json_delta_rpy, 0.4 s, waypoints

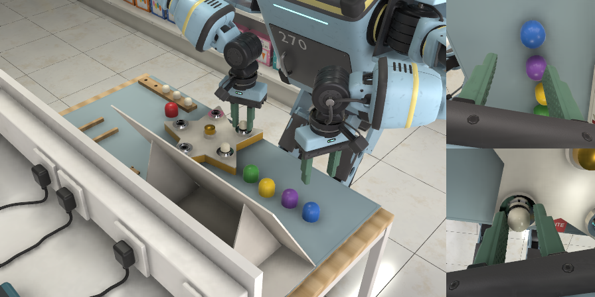R 359 -6 66, 0 1 -100, 35 -94 -1, 29. L 432 283 118, 0 0 -100, 92 -39 0, 51. Base. Camera 1117 694 809, -55 -56 -62, -71 71 -1

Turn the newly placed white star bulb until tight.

{"right": {"position": {"x": -0.4, "y": 0.6, "z": 0.5}, "rotation": {"roll": 0.0, "pitch": -0.5, "yaw": 51.4}}, "left": {"position": {"x": -0.1, "y": 0.1, "z": 0.4}}}
